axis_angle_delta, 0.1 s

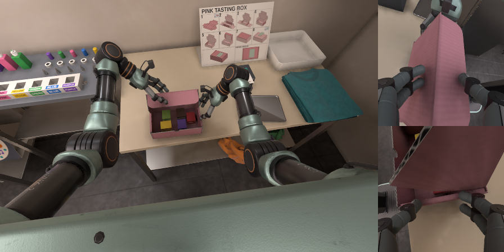R 561 -126 85, 0 49 -87, 99 -13 -7, 59, tips 0 -39 146, 12 36 146, -12 38 147. L 573 35 202, -20 -67 -71, -96 -1 28, 54, tips 0 37 146, 12 -33 147, -12 -35 147. Base. Camera 114 -8 747, 49 -6 -87, -13 -99 0

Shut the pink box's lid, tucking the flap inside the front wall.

right position: -0.2 -0.1 -1.5; rotation: -0.89 0.45 -0.08 0.9; gripper: 6.4; thumb: 0.0 0.2 0.0; index: 0.0 1.3 0.2; middle: 0.0 0.1 0.0
left position: -1.7 -0.2 -1.8; rotation: 0.00 -1.00 -0.04 8.3; gripper: 4.4; thumb: 0.0 -0.7 -0.2; index: 0.0 0.5 -0.1; middle: 0.0 0.5 -0.1
base: 0.0 0.0 0.0
